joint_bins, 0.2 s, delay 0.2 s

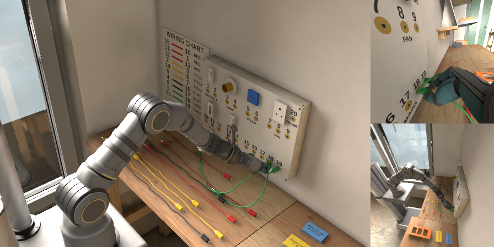R joints -3 47 2 92 79 -42 18, 656 -74 128, 79 0 -61, -1 -100 0, 1, tips 13 29 104, 13 48 105, 5 37 61. Torso joints 574. Base. Camera -183 -690 993, 52 64 -57, 77 -63 0

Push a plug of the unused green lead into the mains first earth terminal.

128 127 128 129 128 128 128 0 128 128 128 128 128 128 128 128 127 128 128 128 128
